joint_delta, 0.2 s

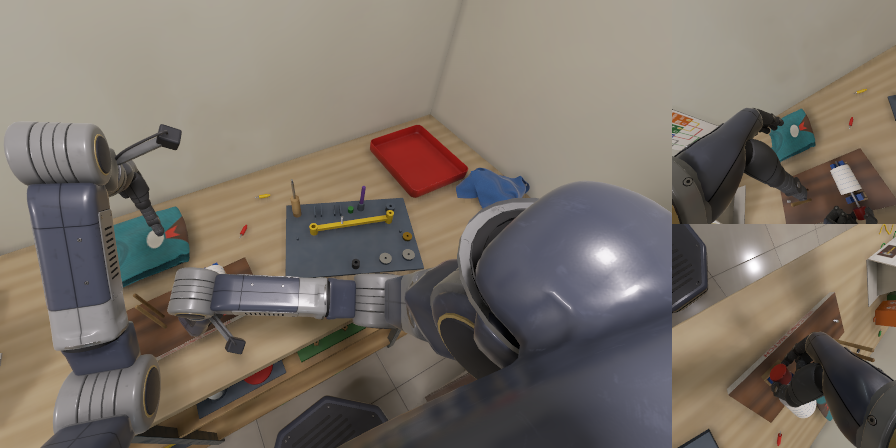R joints -1 29 -55 82 12 -81 -44, 447 22 79, 39 -48 -79, 5 86 -50, 13, tips 15 27 124, 15 67 125, 7 45 63, -10 43 56, -22 42 51. L joints -14 51 -13 87 -5 -103 23, 571 35 324, 0 0 -100, -100 0 0, 96, tips 15 12 123, 21 -106 124, 4 -106 125, -13 -107 122, -28 -104 102. Torso joints 686. Base. Camera 94 -42 739, 49 -34 -80, -57 -82 0

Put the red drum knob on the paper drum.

R498502501493501505499487t500519494i503482495m500500500r500499501l501499501 L500500500499500501500500 B500500500
